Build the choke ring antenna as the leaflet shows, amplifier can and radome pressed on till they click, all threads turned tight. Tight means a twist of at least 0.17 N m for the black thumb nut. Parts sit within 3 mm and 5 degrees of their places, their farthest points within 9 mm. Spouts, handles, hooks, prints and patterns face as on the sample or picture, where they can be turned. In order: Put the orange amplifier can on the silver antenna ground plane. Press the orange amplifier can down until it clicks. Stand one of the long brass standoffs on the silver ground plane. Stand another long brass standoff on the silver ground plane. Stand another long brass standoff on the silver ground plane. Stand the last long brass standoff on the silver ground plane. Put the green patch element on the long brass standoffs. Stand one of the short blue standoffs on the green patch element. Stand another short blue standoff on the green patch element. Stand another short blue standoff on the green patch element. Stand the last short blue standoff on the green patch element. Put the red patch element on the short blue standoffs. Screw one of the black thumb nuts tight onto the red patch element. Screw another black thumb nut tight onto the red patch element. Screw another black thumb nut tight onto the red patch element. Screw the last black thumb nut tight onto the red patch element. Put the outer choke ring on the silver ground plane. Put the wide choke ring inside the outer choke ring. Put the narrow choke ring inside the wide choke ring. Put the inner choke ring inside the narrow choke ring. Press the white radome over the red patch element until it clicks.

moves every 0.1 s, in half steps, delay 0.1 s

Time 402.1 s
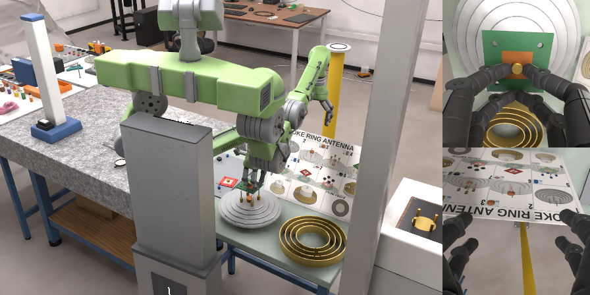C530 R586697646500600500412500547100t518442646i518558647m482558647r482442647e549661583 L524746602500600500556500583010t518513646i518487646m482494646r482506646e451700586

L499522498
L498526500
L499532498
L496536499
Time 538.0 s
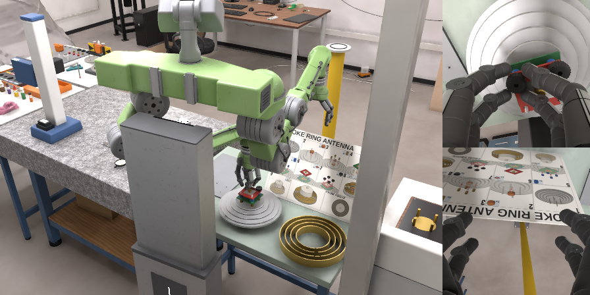C530 R586697646500600500412500547100t518442646i518558647m482558647r482442647e549657582 L519752614500600500567500426011t519513647i518486647m482487647r482512646e447697587

L499500498
hold
Lt500496500i500504500m500503500r500499501
Lt500494500i500506500m500505500r500497501
Lt500494500i500506500m500505500r500496501
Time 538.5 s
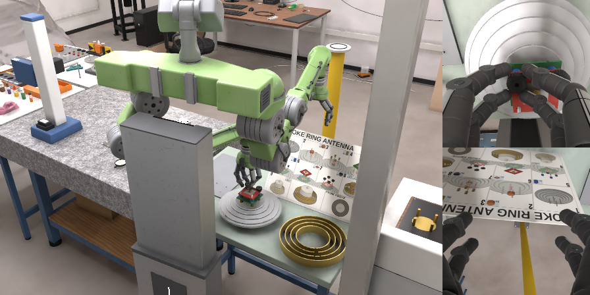C530 R586697646500600500412500547100t518442646i518558647m482558647r482442647e549657582 L518752614500600500576500435009t519512647i518487647m482487647r482511646e447697587

Lt500494500i500506500m500505500r500495500
Lt500497499i500503499r500497499
L497500497500502500500t500491496i500513494m500511495r500488495
L497500497500504500500t500486493i500520490m500518491r500482491
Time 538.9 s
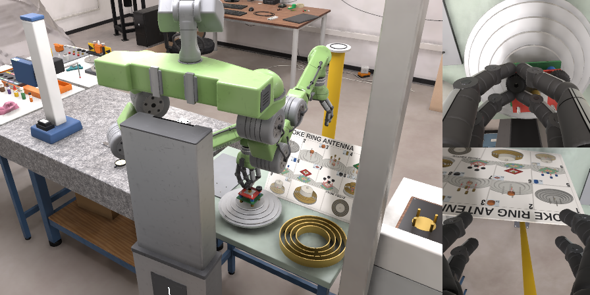C530 R586697646500600500412500547100t518442646i518558647m482558647r482442647e549657582 L519752614500600500576500435000t519507647i518492648m482492647r482507647e447697587

L497498497500510500500
L499498498500522498500t499487494i500520490m500520490r500481490
L497498497500560498500t499486492i500522487m500523487r500477487
L497498497500598500500t499485491i500525485m500524486r500476486
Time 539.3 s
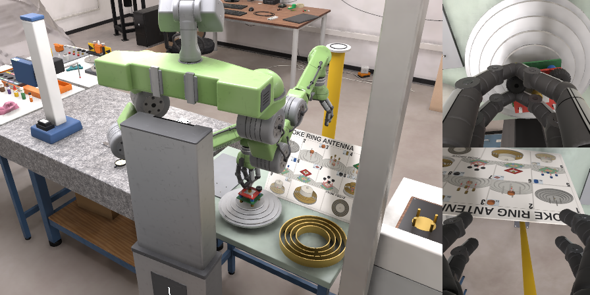C530 R586697646500600500412500547100t518442646i518558647m482558647r482442647e549657582 L519752614500600500573500432000t519503646i518495646m482494646r482505646e447697587

Re501498502 L497498497500618500500t500484491i500526484m500525485r500474485e505524503
L499498498500624500500t500482489i500529481m500528482r500471482
L497500497500624500500t500480487i500533478m500531479r500469479
L497498497500624500500t499479487i500534477m500532478r500468478
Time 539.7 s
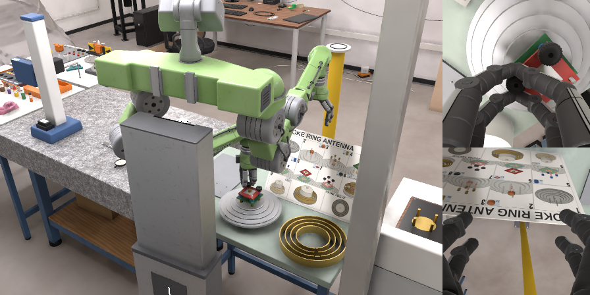C530 R586697646500600500412500547100t518442646i518558647m482558647r482442647e549657582 L519752614500600500515500401000t519502645i518494647m482495646r482505646e447701587

L497498497500622500500
Re500500502 L499498498500624500500i500535476e505524503
L499500498500624500500
L498500500500624500500
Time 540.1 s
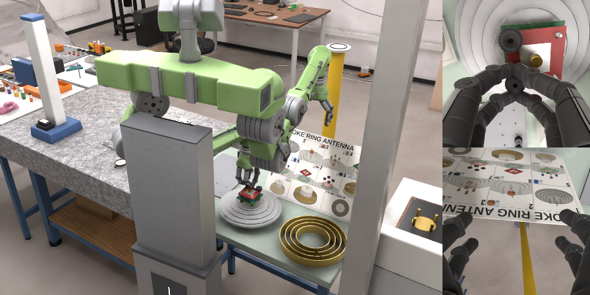C530 R586697646500600500412500547100t518442646i518558647m482558647r482442647e549657582 L518752614500600500426500433000t519502645i518493647m482495646r482504646e448705587

L499498498500624500500
L499498498500624500500
Re503500503 L499498498500624500500e509524504
L499500498500624500500
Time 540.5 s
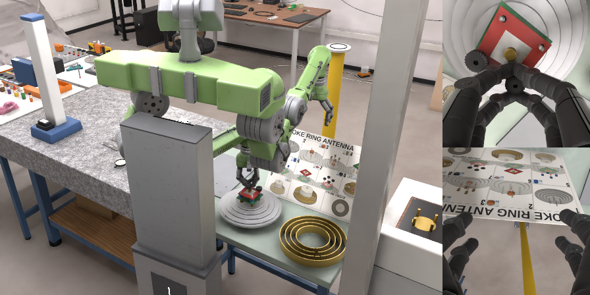C530 R586697646500600500412500547100t518442646i518558647m482558647r482442647e549657582 L518752614500600500401500514000t519502645i518493647m482495646r482505646e448709587

L499500498500624500500e508510502
L497498495500622500500
L497498497500622500500
L497500497500624500500
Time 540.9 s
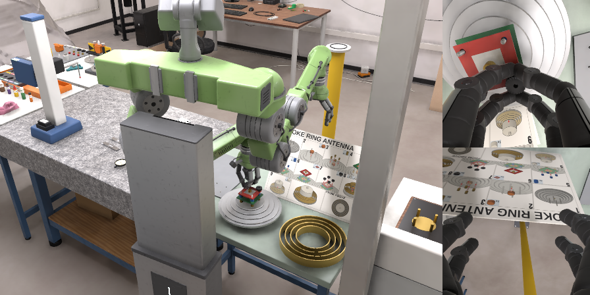C530 R586697646500600500412500547100t518442646i518558647m482558647r482442647e549657582 L519752614500600500446500584000t519502645i518493647m482495646r482505646e449712588

L497500497500624500500
L497498497500624500500
L497498497500624500500
L497498497502624500500
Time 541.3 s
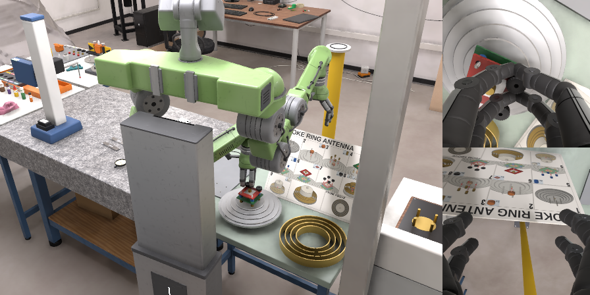C530 R586697646500600500412500547100t518442646i518558647m482558647r482442647e549657582 L519752614500600500530500595000t519501645i518495647m482495646r482505646e450715588

L497498497502622500500
L497500497500624500500
L497498497500622500500
L499498498500624500500
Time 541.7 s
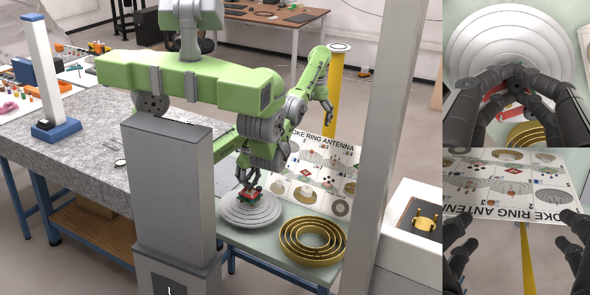C530 R586697646500600500412500547100t518442646i518558647m482558647r482442647e549657582 L518752614500600500588500548000t519501645i518494647m482495646r482505646e451717588

L499498498500624500500m500530480
L500498498500614500500
L499498498500574500500
L499498496500532500500m500531479
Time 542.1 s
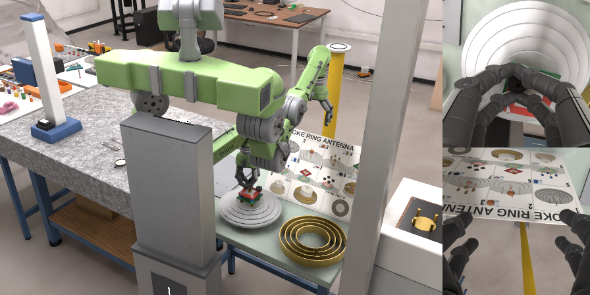C530 R586697646500600500412500547100t518442646i518558647m482558647r482442647e549657582 L518752614500600500590500456000t519501645i518493647m482496645r482504645e451717588

hold
hold
L499498498500500500500
hold
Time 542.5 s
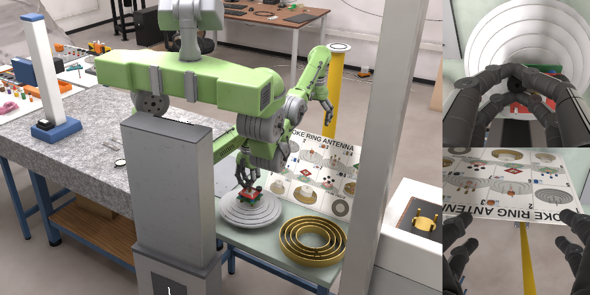C530 R586697646500600500412500547100t518442646i518558647m482558647r482442647e549657582 L518752614499600500583501444000t519501645i518493647m482495646r482505646e451717588

hold
hold
L499500496500496500500
L499500496500486498500t500485491i500530481m500526484r500474484
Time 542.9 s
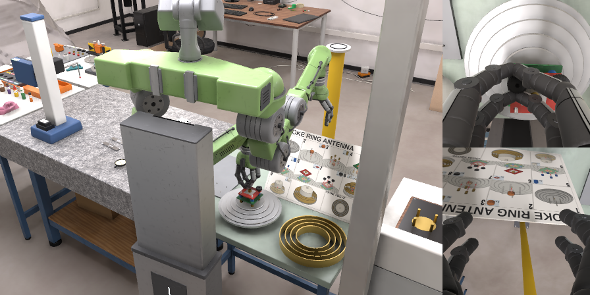C530 R586697646500600500412500547100t518442646i518558647m482558647r482442647e549657582 L518752614499600500582501443000t519501645i518493647m482495645r482505646e451717588

L499498496500446498500t500499497i500513492m500509494r500491494
L497498495500404500500t500511501i500496499m500492501r500508501
L499498498500380500500t499513501i500492499m500489501r500512501
L499500498500374500500
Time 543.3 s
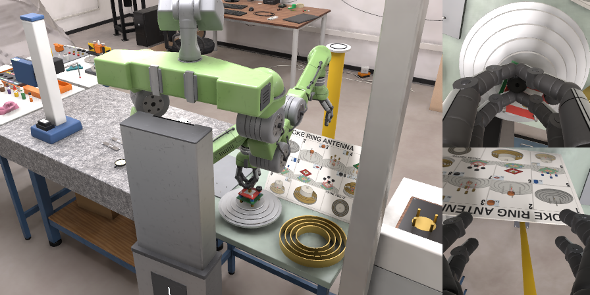C530 R586697646500600500412500547100t518442646i518558647m482558647r482442647e549657582 L518752614500600500597500475000t519505645i518494646m482494645r482505645e451716588

L499500498500374500500i500492501m500494501r500506501
L498498500500376500500t500501501i500497501
L498498500500376498500i500500501
L498498500500374500500t500499500i500501500m500501500r500499500
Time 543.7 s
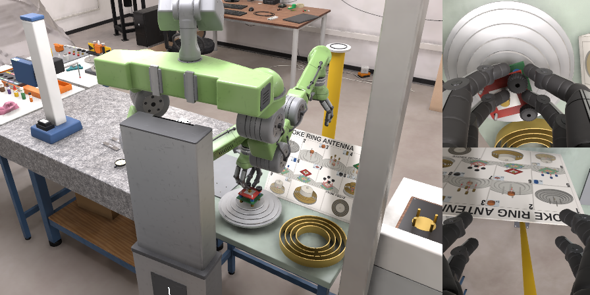C530 R586697646500600500412500547100t518442646i518558647m482558647r482442647e549657582 L518752614500600500574501567015t518515646i518485647m482483647r482515647e449711588

L501498496500376500500t500499500m500504499
L508500492500376498500t500499500m500506500
L505502495502374500500m500503500
L503498497500374500500t500499500i500501500m500501500r500499500
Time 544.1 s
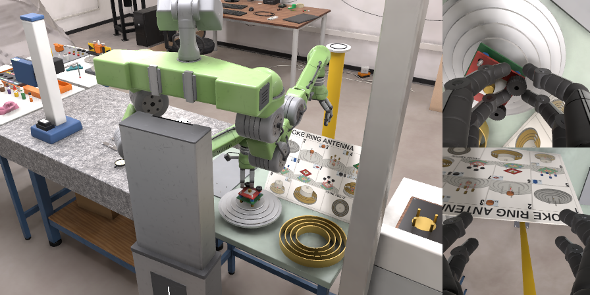C530 R585697646500600500412500547100t518442646i518558647m482558647r482442647e549657582 L518752614500600500496500600012t518514647i518486647m482487647r482514647e448707587

L498498500500376500500
L494498501500376500500
L496498499500376498500
L499500498500376498500
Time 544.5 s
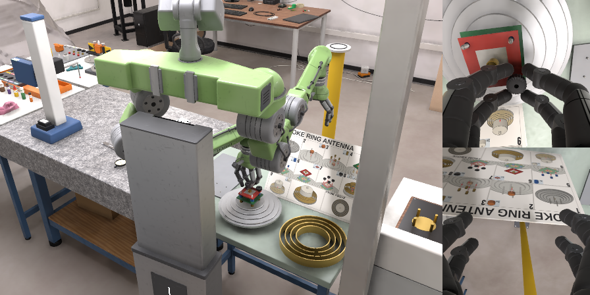C530 R586697646500600500412500547100t518442646i518558647m482558647r482442647e549657582 L518752614500600500420500560008t518513647i518489646m482487646r482514647e447702587

L499500498500376500500i500496501
L500500498500376500500i500495502e500488500
L499500498500374500500i500498501e502498500
L499498498500374500500e502502500
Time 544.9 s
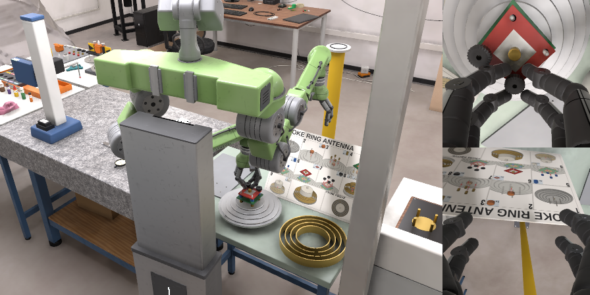C530 R586697646500600500412500547100t518442646i518558647m482558647r482442647e549657582 L518752614500600500401500488011t518513647i518487647m482487646r482514647e447698587

L498498500500376500500i500501500e502500500
L498498500500376500500e502500500
L500498498500376498500e502500500
L501498496500374500500e502500500
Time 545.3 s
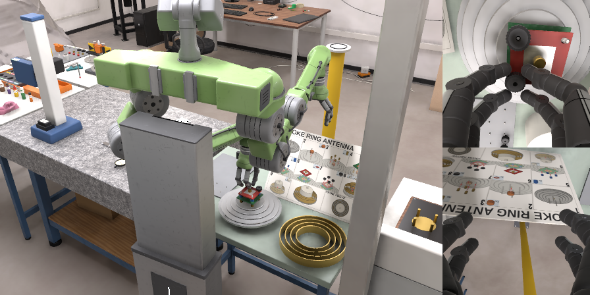C530 R585697646500600500412500547100t518442646i518558647m482558647r482442647e549657582 L518752614500600500446500416010t518513646i518486647m482487646r482514647e447698587

L501500496500374500500e502502500
L499500498500374500500
L498500500502376500500e500496500
L496498499500384500500e502500500
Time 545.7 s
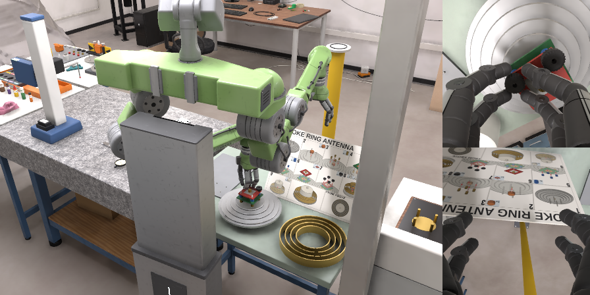C530 R586697646500600500412500547100t518442646i518558647m482558647r482442647e549657582 L519752614500600500541500409010t518513646i518487647m482487646r482514647e447698587

L496498499500424500500
L498498500500468500500
hold
hold
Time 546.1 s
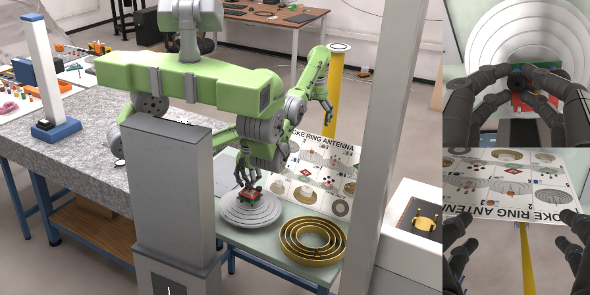C530 R585697646500600500412500547100t518442646i518558647m482558647r482442647e549657582 L518752614500600500577500436010t518513646i518487647m482487646r482512646e447697587

Lt500498500i500504500m500502500r500499501
L499500498500502500500t500495500i500506500m500505500r500497501
Li500506500r500497501
Lt500495500i500506499m500505500r500495500
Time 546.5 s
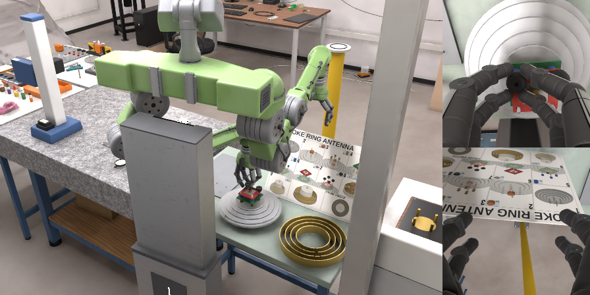C530 R586697646500600500412500547100t518442646i518558647m482558647r482442647e549657582 L518752614500600499576500435004t518510647i518490647m482490647r482510647e447697587

L499500498500502500500t500501500i500505499m500505500r500495500
L499500498500504500500t500496498i500507497m500505498r500494497
L499500498500510500500t500490495i500515492m500513493r500487493
L499500498500522498500t500489495i500517491m500515492r500485492
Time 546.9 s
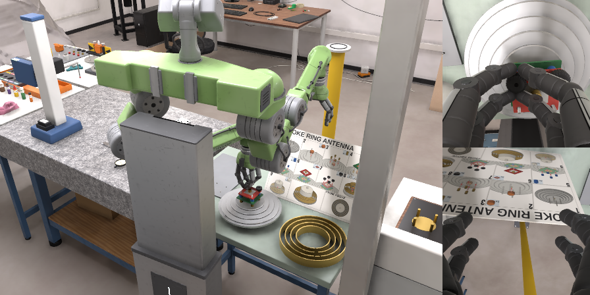C530 R586697646500600500412500547100t518442646i518558647m482558647r482442647e549657582 L518752614500600499575500434000t518508646i518493647m482493647r482506646e447697587

L499498498500558498500t500488494i500518490m500516491r500483491
L497498497500594500500t500487494i500521489m500519490r500480489
Re501498502 L497498497500616500500t500485492i500524486m500522487r500477486e506524501
L497498497500620500500t500485491i500525485m500525484r500474484
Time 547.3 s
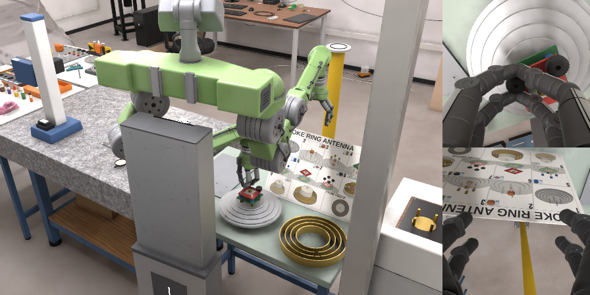C530 R586697646500600500412500547100t518442646i518558647m482558647r482442647e549657582 L519752614500600500537500407000t519504645i518497645m482495645r482505646e447699587

L497498497500622500500t500482490i500528482m500528482r500472482
L497498497500620500500t500480488i500531479m500531480r500469479
L497498497500620500500
Re502500500 L497498497500620500500m500529481e506524501
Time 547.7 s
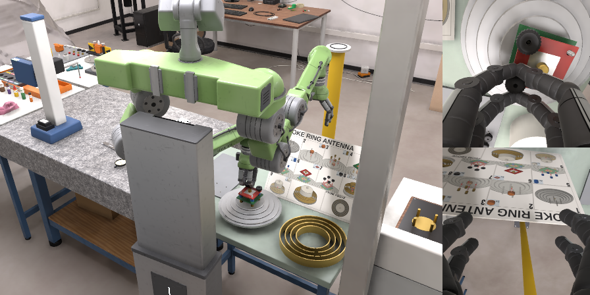C530 R586697646500600500412500547100t518442646i518558647m482558647r482442647e549657582 L519752614500600500454500411000t519505645i518496645m482496644r482503645e447703587

L499498498500620500500
L499498498500620500500r500471481
L499498498500620500500
L499498498500620500500
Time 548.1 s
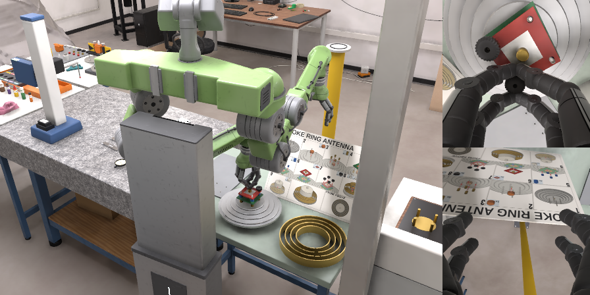C530 R586697646500600500412500547100t518442646i518558647m482558647r482442647e549657582 L518752614500600500403500475000t519505645i518495646m482496645r482503644e448707587

Re502500500 L499498498500620500500e507522504
L499498498500620500500r500471480
L499498498500620500500e505510503
L499498496500620500500
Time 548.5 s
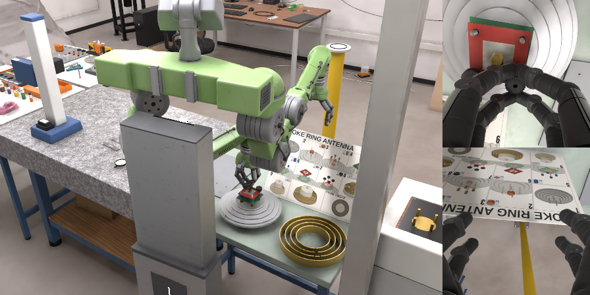C530 R586697646500600500412500547100t518442646i518558647m482558647r482442647e548657582 L518752614500600500412500547000t519505645i518495646m482496645r482504645e449711587

L499498496500620500500
L499500496500620500500
L497500495500620500500
L497498497500620500500
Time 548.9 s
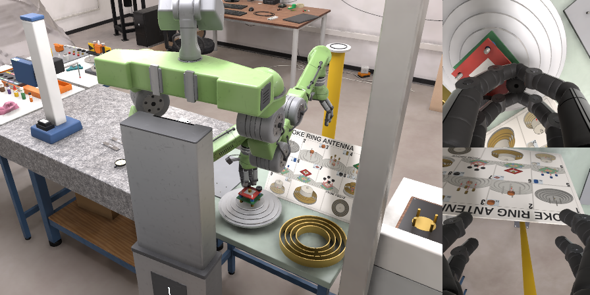C530 R586697646500600500412500547100t518442646i518558647m482558647r482442647e548657582 L519752614500600500487500599000t519504645i518497645m482498644r482505645e450713588

L496498499500620500500t500483490i500528482m500524484r500471482
L496500499500620500500t500480488i500531479m500526482r500469479
L498500500500620500500t499483490i500528482m500523485r500471482
L498498500500620500500t499486492i500524485m500519488r500475485
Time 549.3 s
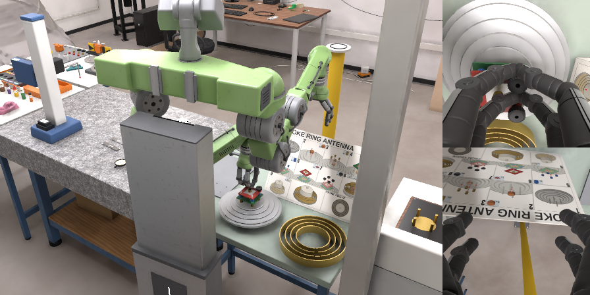C530 R586697646500600500412500547100t518442646i518558647m482558647r482442647e549657582 L518752613500600500566500575000t519504644i518496646m482499644r482506646e450716588

L498498500500620500500t499484491i500527483m500523486r500471482
L499498498500620500500t500488493i500523486m500518489r500475485
L500498498500620500500t500485492i500527484m500521488r500473484
L499498498500612500500t500487493i500525485m500519489r500474485
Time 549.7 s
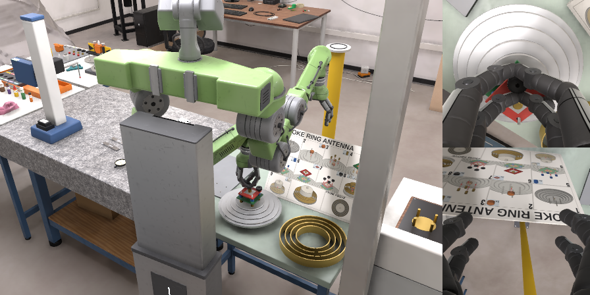C530 R586697646500600500412500547100t518442646i518558647m482558647r482442647e549657582 L518752614499600500600501501000t519503644i518495646m482499643r482506646e451717588

L500498498500574498500t499486492i500527483m500521487r500472483
Lt499483490i500531480m500524485r500469480
Lt499482489i500533477m500527482r500465476
hold
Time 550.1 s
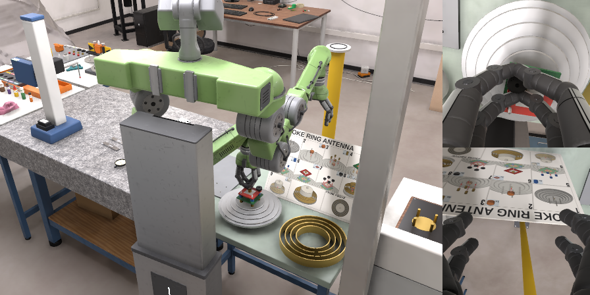C530 R586697646500600500412500547100t518442646i518558647m482558647r482442647e549657582 L518752614500600500591500459000t519502644i518494647m482498643r482507647e451718588

Lr500466477
Lt499491494i500523485m500517490r500476485
Lt499508500i500501495m500495499r500498495
Lt499520502i500485499m500480503r500514499
L499498498t500520503i500483500m500479503r500516500
L497488497
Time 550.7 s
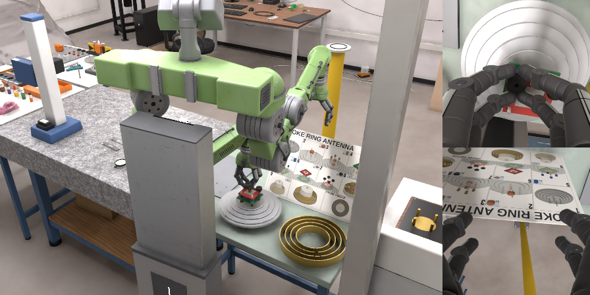C530 R586697646500600500412500547100t518442646i518558647m482558647r482442647e549657582 L519752614500600500591500460001t518509644i518492645m482493643r482509645e451718588

L497480497500492500500t500505501r500514502
L499482496500452500500r500512502
L499488498500408500500r500508501
L496494499500384500500r500501500
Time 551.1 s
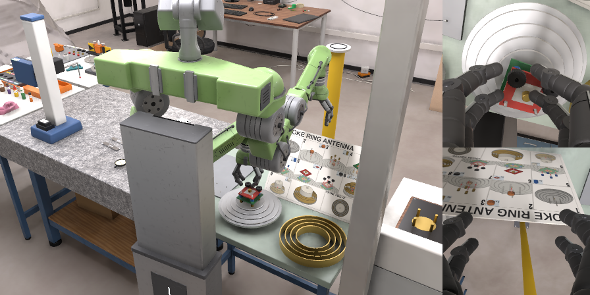C530 R586697646500600500412500547100t518442646i518558647m482558647r482442647e549657582 L518749614500600500598500480031t518523647i518477646m482477646r482526646e451714588

L495494503500380500500r500497500
L495496505500378500500
L495498503500378500500
L493500503500378500500
